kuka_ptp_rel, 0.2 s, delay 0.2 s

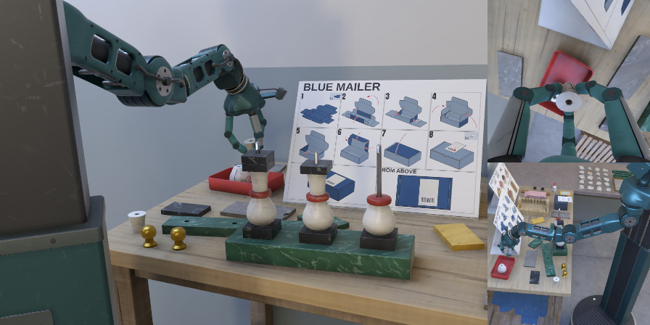R joints 40 56 43 -12 -52 -168, 578 -451 118, 7 -15 -99, -65 75 -16, 26, tips 0 -21 152, 18 11 151, -19 11 152. Torso joints 670. Base. Camera -714 -151 428, 95 -20 -25, -22 -97 -6

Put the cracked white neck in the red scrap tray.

PTP_REL {A1 0.00, A2 -0.14, A3 0.34, A4 0.03, A5 -0.20, A6 -0.05}
GRIP(11.2)
SET_torso({t1 -16.3})
